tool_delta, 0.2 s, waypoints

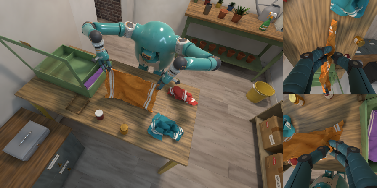R -165 742 713, 22 96 -19, -82 28 50, 0, tips 0 -7 146, 12 4 147, -12 2 146. L 180 739 585, -32 95 1, -33 -10 -94, 0, tips 0 6 145, 12 -3 147, -12 -5 147. Base. Camera 1021, 8 81 58, 100 -9 0

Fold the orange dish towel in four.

R474511518498494501501t500524486i500481490m500484491 L507473518507500500500t500478487i500517491m500517491 B500500500
